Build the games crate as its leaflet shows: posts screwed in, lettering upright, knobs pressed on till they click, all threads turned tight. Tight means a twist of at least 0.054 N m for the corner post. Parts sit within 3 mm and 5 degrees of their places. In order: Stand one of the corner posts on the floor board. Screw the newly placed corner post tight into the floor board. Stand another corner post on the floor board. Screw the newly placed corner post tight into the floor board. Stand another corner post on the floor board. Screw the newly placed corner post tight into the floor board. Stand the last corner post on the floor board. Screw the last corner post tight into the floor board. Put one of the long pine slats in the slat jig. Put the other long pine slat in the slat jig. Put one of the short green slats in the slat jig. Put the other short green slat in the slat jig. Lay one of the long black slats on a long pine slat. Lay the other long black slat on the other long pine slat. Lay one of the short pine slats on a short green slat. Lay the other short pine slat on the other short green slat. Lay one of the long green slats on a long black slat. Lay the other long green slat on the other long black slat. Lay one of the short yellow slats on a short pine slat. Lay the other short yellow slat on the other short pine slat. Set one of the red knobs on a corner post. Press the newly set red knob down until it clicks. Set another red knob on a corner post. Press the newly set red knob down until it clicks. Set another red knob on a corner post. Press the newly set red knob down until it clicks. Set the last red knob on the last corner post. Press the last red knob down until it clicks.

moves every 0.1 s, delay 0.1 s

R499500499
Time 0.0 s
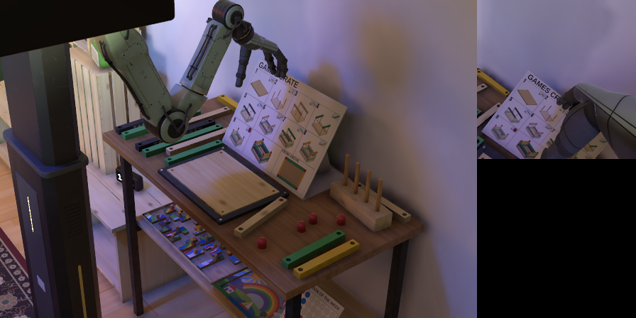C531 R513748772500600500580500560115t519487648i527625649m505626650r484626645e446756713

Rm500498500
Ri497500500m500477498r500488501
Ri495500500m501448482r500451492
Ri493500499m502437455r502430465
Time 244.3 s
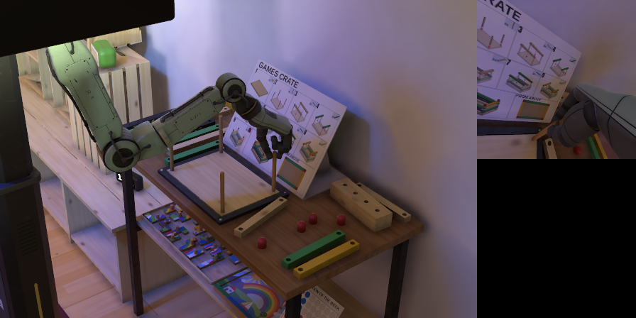C531 R525785722502600500599498511001t522542649i521570651m508554584r487550575e420760682

Rt497497500i502502499
Rt491500500i507499500
Rt487504500i511496500
Rt488507500i510494500
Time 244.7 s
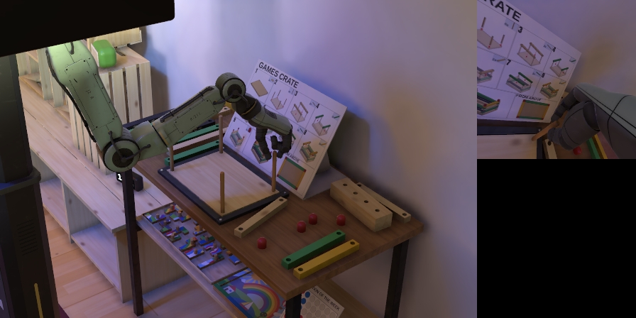C531 R525785722502600500599498511004t516539649i527572651m508554584r487550575e420760682

Rt495507499i505493499
Rt503508499i499492498
Rt507509499i495491498
Rt508505500
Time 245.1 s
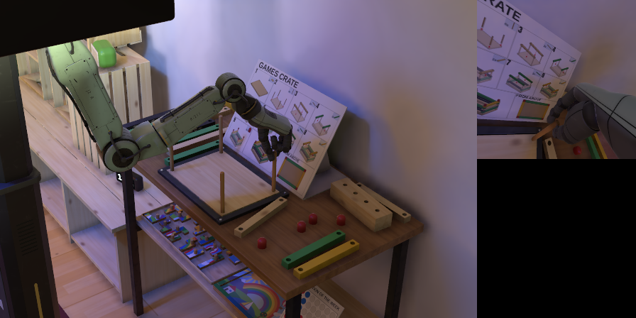C531 R525785722502600500599498511000t510548648i533563650m508554584r487550575e420760682

Ri497495499
Rt508505499i497495498
Rt509505499i497495498
Rt509505498i496495497
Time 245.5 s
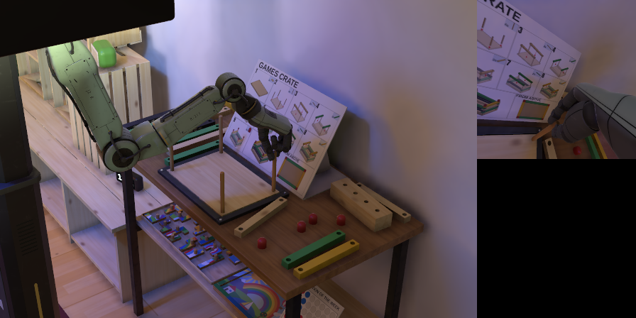C531 R525785722502600500599498511000t512547649i530565651m508554584r487550575e420760682

Rt510506498i496494497
Rt510507497i495493497
Rt510508497
hold
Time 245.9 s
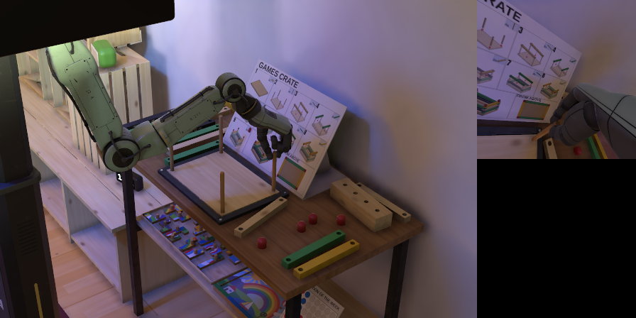C531 R525785722502600500599498511000t518544649i524568651m508554584r487550575e420760682

Rt503500500i498500500
Rt502498500i499502500
Rt502496500i499504500
Rt499496499i500503499
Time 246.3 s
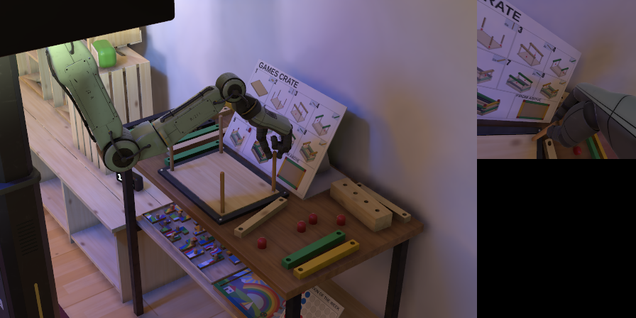C531 R525785722502600500599498511001t522542649i521571651m508554584r487550575e420760682

Rt493498499i505501499
Rt488502500i510497500
Rt487506500i512494500
Rt492507500i507493500
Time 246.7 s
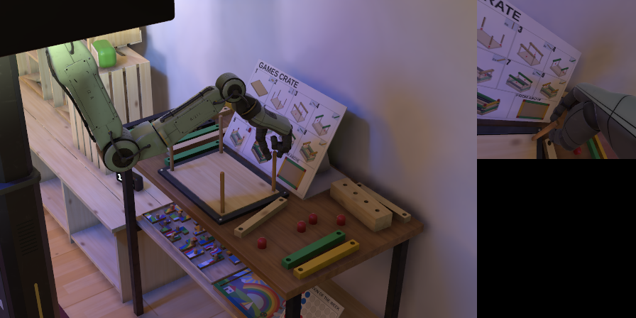C531 R525785722502600500599498511003t513540648i529571651m508554584r487550575e420760682

Rt500508500i501493499
Rt506509499i496492498
Rt508509499i495491498
Rt508505500i497495499
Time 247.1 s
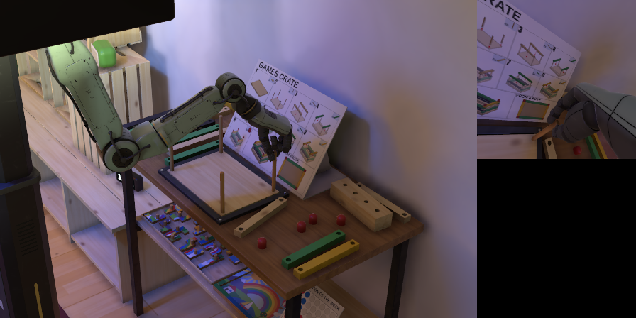C531 R525785722502600500599498511000t510548648i532564650m508554584r487550575e420760682

Rt508504499i497495498
Ri497495498
Rt509505498i496495497
Rt510506498i496495497
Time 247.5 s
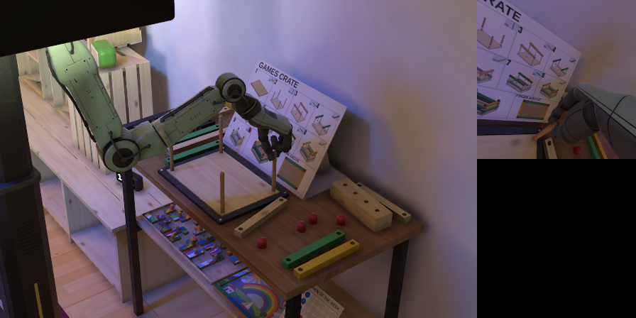C531 R525785722502600500599498511000t512546649i529565651m508554584r487550575e420760682

Rt510506498i495494497
Rt510507497i496493497
hold
R500501499t506509497
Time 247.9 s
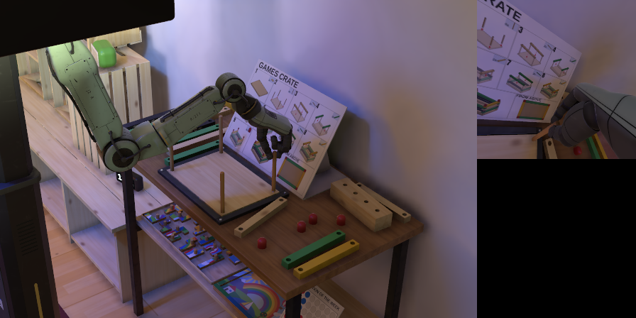C531 R525785722502600500599498511000t520543649i523569651m508554584r487550575e420760682

Rt502499500i499501500
Rt501496500i498504500
Rt500495500
Rt496497500i503502500
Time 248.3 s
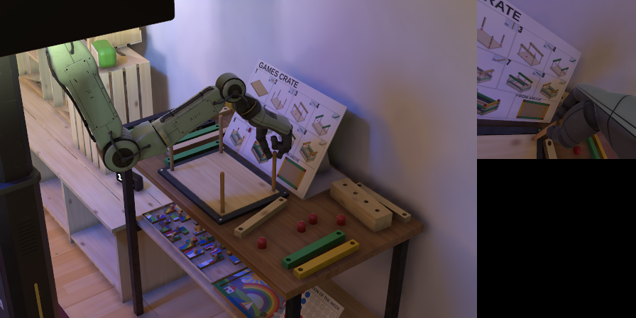C531 R525785722502600500599498511002t522541649i521572651m508554584r487550575e420760682

Rt490501500i509499500
Rt487505500i512495500
Rt489507500i510494500
Rt496507500i503493499
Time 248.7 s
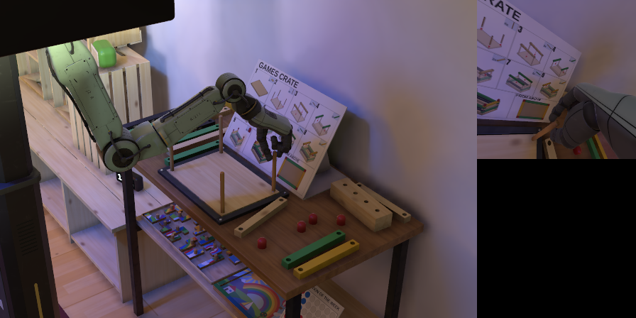C531 R525785722502600500599498511001t511542649i532570651m508554584r487550575e420760682

Rt504508499i498492498
Rt508509499i495491498
Rt509505500i496494499
hold
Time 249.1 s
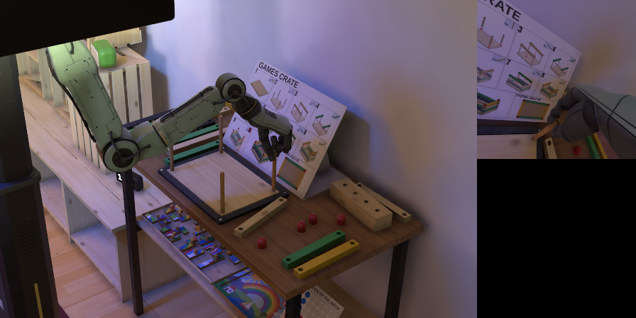C531 R525785722502600500599498511000t511548649i532563651m508554584r487550575e420760682

Rt508504499i497495498
Rt508505498i496495497
Rt509505498i495495497
Rt510506497i495494497
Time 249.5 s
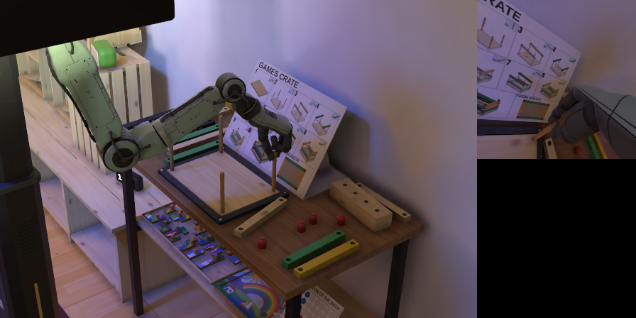C531 R525785722502600500599498511000t513546649i529565651m508554584r487550575e420760682

Rt510507497i496493497
Rt509508497i497492497
hold
Rt503500500i499500500
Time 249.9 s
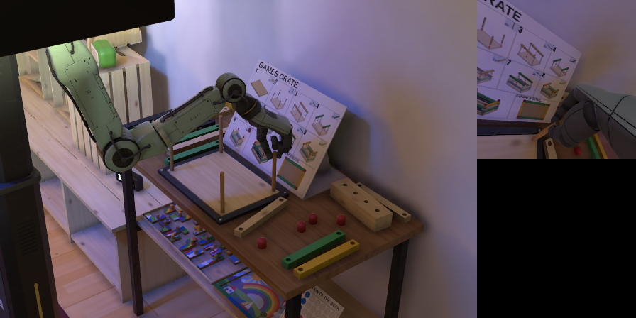C531 R525785722502600500599498511000t521543649i522569651m508554584r487550575e420760682

Rt501497500i499502500
Rt501495500i500504500
Rt498496500i501503500
Rt492499500i506500500
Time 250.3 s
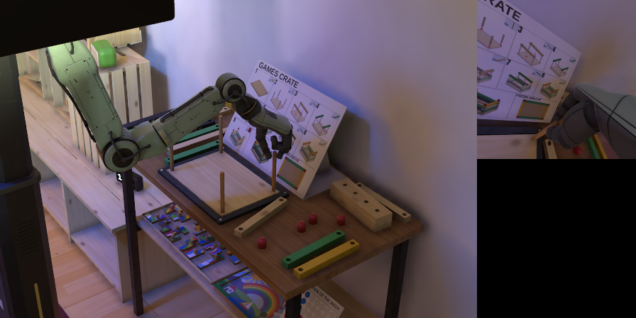C531 R525785722502600500599498511004t523540649i521572651m508554584r487550575e420760682

Rt487504500i511496500
Rt487507500i511494500
Rt493508500i506493499
Rt501508499i500493498
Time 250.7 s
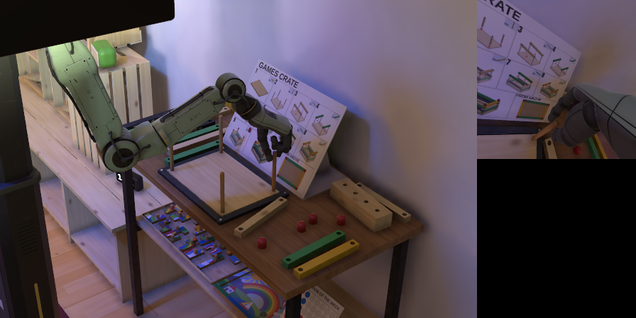C531 R525785722502600500599498511000t508543649i533568651m508554584r487550575e420760682

Rt507509499i496491498
Rt508508499i495492498
Rt508504500i496495499
Rt508504499
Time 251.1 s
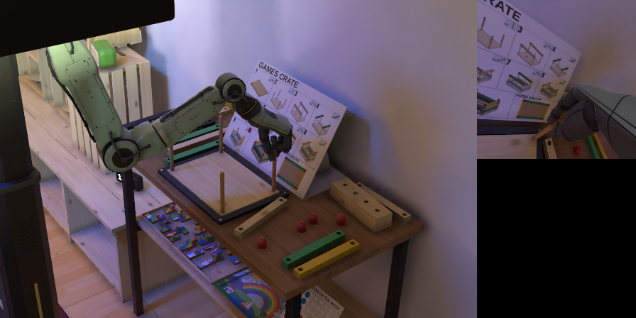C531 R525785722502600500599498511000t510548649i531564651m508554584r487550575e420760682

Rt509504499i497495498
Rt509505498i496495497
Rt510506498i496494497
Rt510507497i495493497
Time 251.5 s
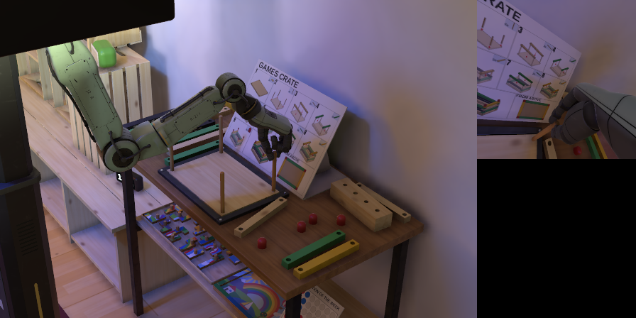C531 R525785722502600500599498511000t513545649i528567651m508554584r487550575e420760682

Rt510508497i496492497
hold
Rt507509497
Rt503499500i500501500
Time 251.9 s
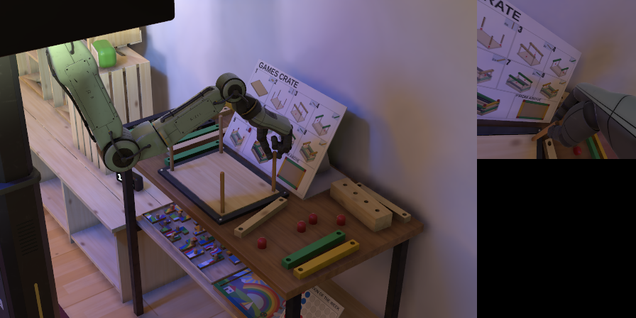C531 R525785722502600500599498511000t521543649i521569651m508554584r487550575e420760682

Rt502496500i500504500
Rt500496500
Rt494497500i504501500
Rt488501500i509498500
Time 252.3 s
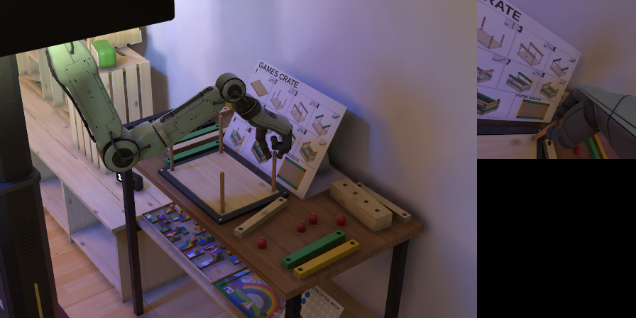C531 R525785722502600500599498511004t522539649i522572651m508554584r487550575e420760682

Rt487506500i512495500
Rt491508499i508493499
Rt498508500i502493499
Rt505508499i497492498
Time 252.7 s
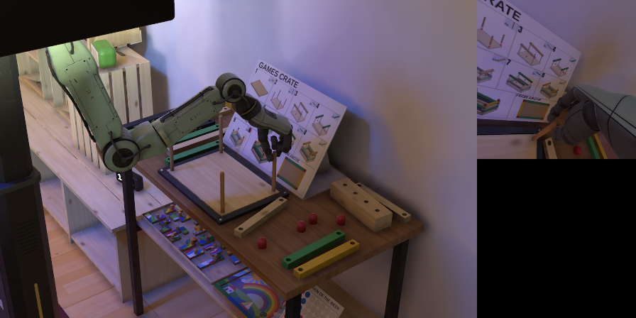C531 R525785722502600500599498511000t508545648i534566651m508554584r487550575e420760682

Rt508508499i495491498
Rt508505499i496494498
Ri497495498
R500502500t508504499i497495498
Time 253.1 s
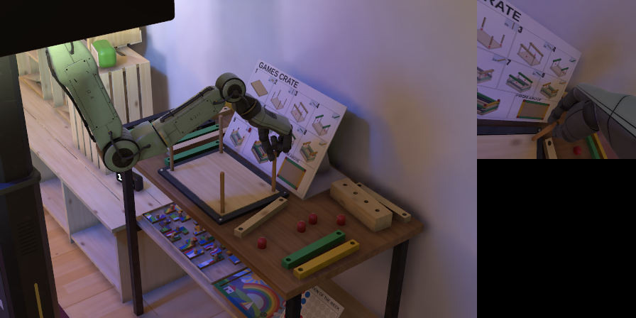C531 R525785722502600500599498511000t511547649i531564651m508554584r487550575e420760682

Rt509505499i496495498
Rt510505498i496495497
Rt510506498i496494497
Rt510507497i496493497
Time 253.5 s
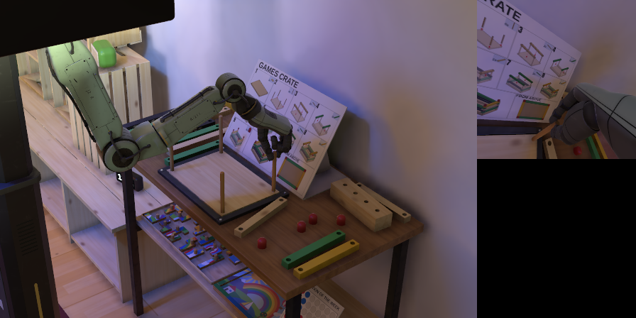C531 R525785722502600500599498511000t514545649i527567651m508554584r487550575e420760682

Rt509508497
Rt508509497
Rt504499500i499500500
Rt503496500i499503500
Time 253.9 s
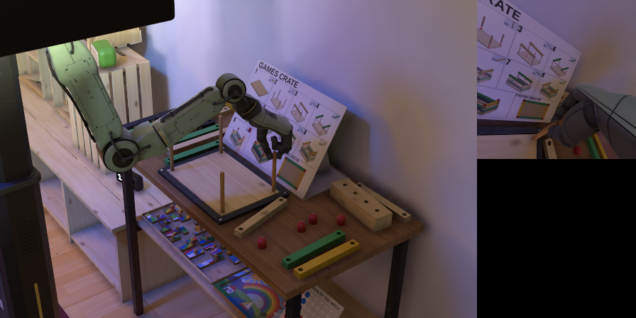C531 R525786721502600500599498511000t521543649i522569651m508554584r487550575e420760682

Rt502496500i499504500
Rt497497500i502502500
Rt491500500i508499500
Rt486504500i511496500
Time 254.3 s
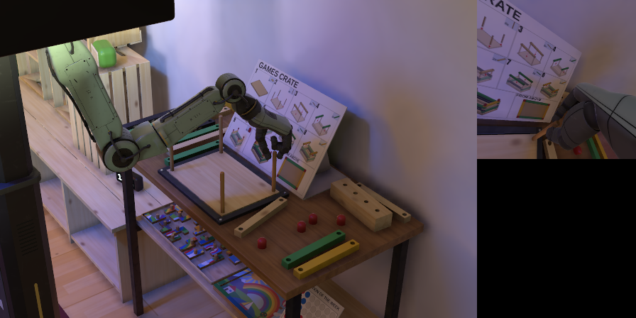C531 R525786722502600500599498511005t521539649i523573651m508554584r487550575e419760682

Rt488507500i510494500
Rt495508499i505493499
Rt503508499i499492498
Rt507509499i495491498
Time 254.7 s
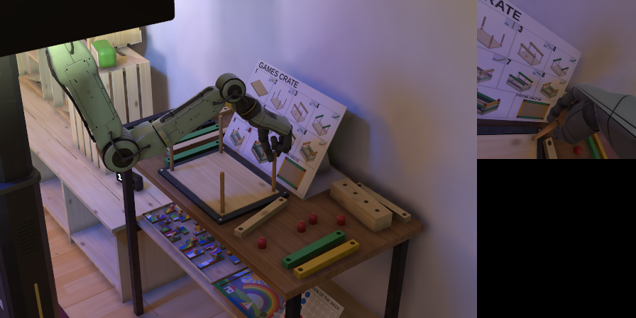C531 R525786722502600500599498511000t508546648i534565651m508554584r487550575e419760682

Rt508505500
Rt508504500
Rt508504499i497495498
Rt508505498i496495497
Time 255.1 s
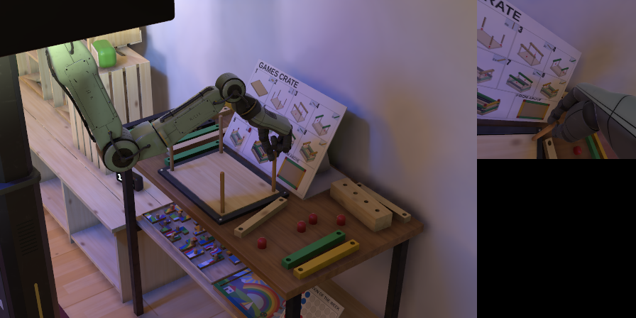C531 R525785722502600500599498511000t511547649i531564651m508554584r487550575e420760682

Rt509505498i495495497
Rt510506498
Rt510507498i496493497
Rt510508497i497492497
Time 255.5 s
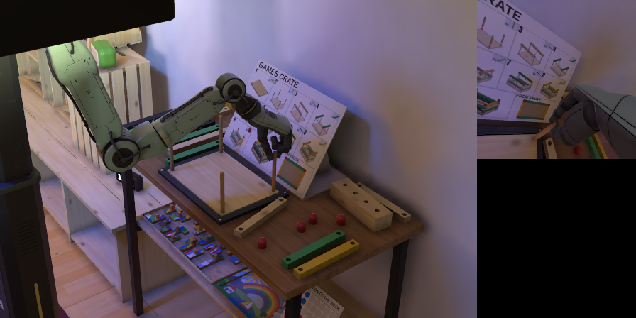C531 R525786722502600500599498511000t515544649i526568651m508554584r487550575e419760682

hold
Rt504500500i498499500
Rt503498500i499502500
Rt502496500i499504500
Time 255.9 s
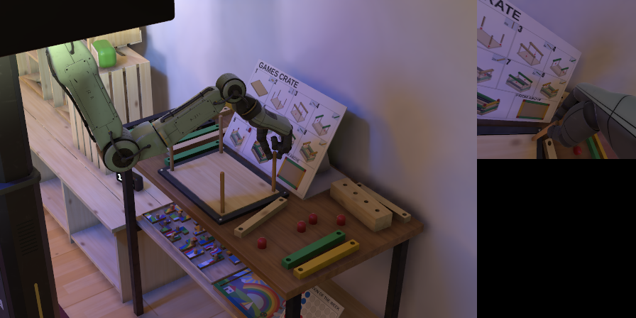C531 R525785722502600500599498511000t521542649i522570651m508554584r487550575e420760682

Rt499496499i500502499
Rt493498500i505501500
Rt488502500i510497500
Rt487506500i512494500
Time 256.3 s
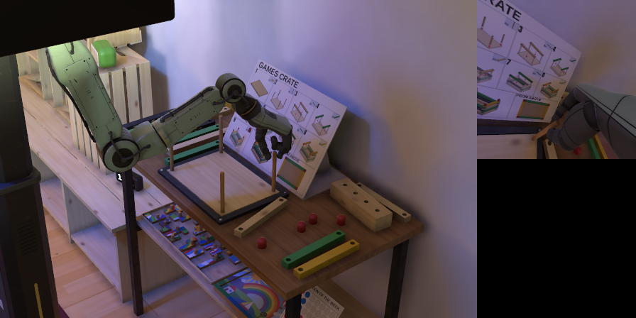C531 R525786722502600500599498511005t518539649i525573651m508554584r487550575e419760682

Rt492508500i507493499
Rt500508500i501493499
Rt506509499i496492498
Rt508508499i495491498
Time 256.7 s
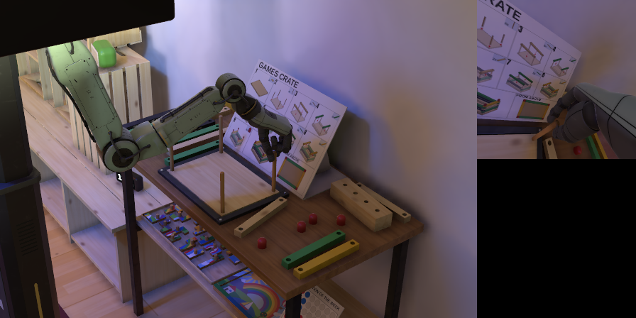C531 R525786722502600500599498511000t509547649i533564650m508554584r487550575e419760682

Rt508505499i497495498
Rt508504499i497495498
Rt509504499i497495498
Ri496495498
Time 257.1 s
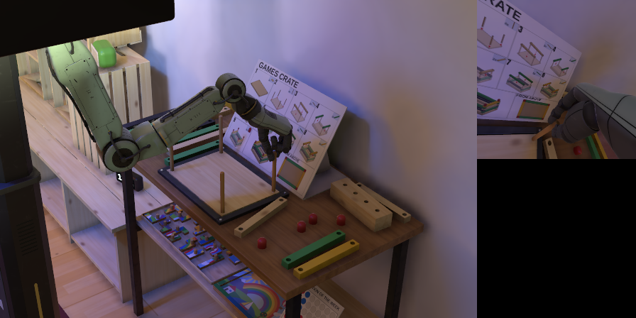C531 R525786722502600500599498511000t512547649i530565651m508554584r487550575e419760682

Rt510506498i496494497
Ri496494497
Rt510508497i496492497
hold
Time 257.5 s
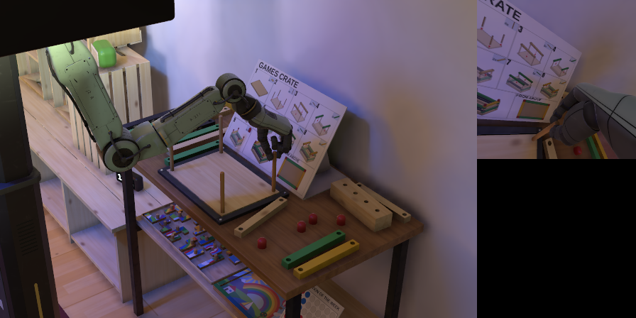C531 R525786722502600500599498511000t516544649i525568651m508554584r487550575e420760682

Rt507509497
Rt503499500i499500500
Rt503496500i499503500
Rt501496499i499503499
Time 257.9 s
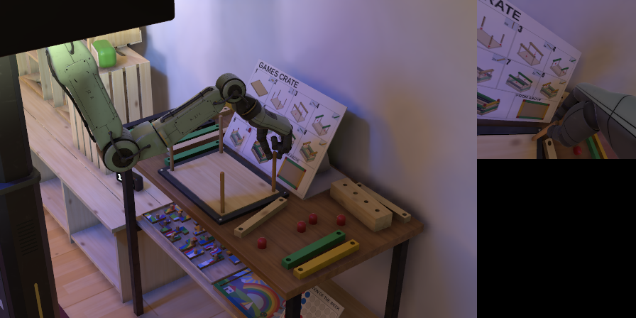C531 R525786722502600500599498511001t521542649i522570651m508554584r487550575e419760682

Rt496497499i503502499
Rt490500500i509499500
Rt487505500i512496500
Rt489507500i510494500
